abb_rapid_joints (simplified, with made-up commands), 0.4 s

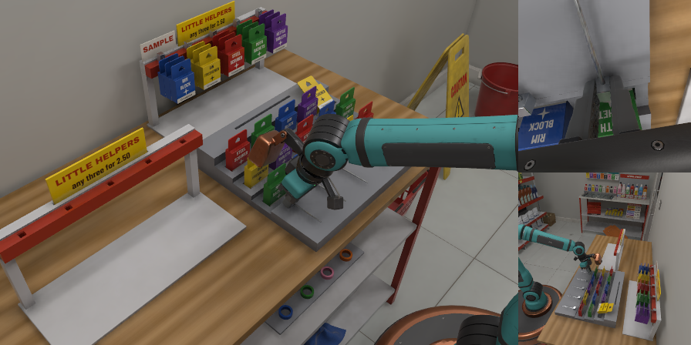R joints 2 -15 126 -9 50 23, 553 -46 46, 33 -14 -93, 35 94 -2, 13. Camera 313 716 854, 28 -68 -68, -91 -40 2
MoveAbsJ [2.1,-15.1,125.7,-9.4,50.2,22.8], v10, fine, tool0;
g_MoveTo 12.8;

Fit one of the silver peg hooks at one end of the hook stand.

MoveAbsJ [1.1,-16.2,120.8,-9.1,56.2,22.8], v150, fine, tool0;
g_MoveTo 0.0;
